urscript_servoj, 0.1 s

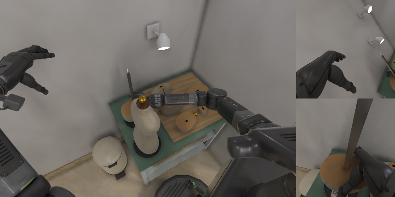R joints 59 36 -66 90 27 -57 92, 625 -136 838, 24 42 -88, 91 -41 5, 96, tips 12 -36 105, 21 128 109, 4 128 110, -13 129 106, -31 125 83. L joints 100 22 -30 51 87 -77 -29, 644 144 1317, 33 -47 -82, -47 67 -57, 96, tips 15 12 123, 21 -106 124, 4 -106 125, -13 -107 122, -28 -104 102. Torso joints 270. Base. Camera 164 170 1640, 44 -41 -80, -72 -70 -3
servoj([1.0234, 0.6198, -1.1505, 1.5659, 0.4630, -0.9990, 1.6001]) # right
rq_move(0) # right
set_thumb([0.012, -0.036, 0.105]) # right
set_index([0.021, 0.128, 0.109]) # right
set_middle([0.004, 0.128, 0.110]) # right
set_ring([-0.013, 0.129, 0.106]) # right
set_little([-0.031, 0.125, 0.083]) # right
servoj([1.7437, 0.3891, -0.5211, 0.8876, 1.5191, -1.3517, -0.4977]) # left
rq_move(0) # left
set_thumb([0.015, 0.012, 0.123]) # left
set_index([0.021, -0.106, 0.124]) # left
set_middle([0.004, -0.106, 0.125]) # left
set_ring([-0.013, -0.107, 0.122]) # left
set_little([-0.028, -0.104, 0.102]) # left
set_torso([0.270])
set_base([0.000, 0.000, 0.0000])

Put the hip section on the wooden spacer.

servoj([1.0228, 0.6194, -1.1508, 1.5631, 0.4612, -0.9959, 1.5993]) # right
set_thumb([0.013, -0.038, 0.102]) # right
set_index([0.021, 0.129, 0.108]) # right
set_middle([0.004, 0.129, 0.109]) # right
set_little([-0.032, 0.125, 0.083]) # right
servoj([1.7443, 0.3881, -0.5213, 0.8852, 1.5189, -1.3515, -0.4990]) # left
set_base([0.000, 0.000, -0.0003])
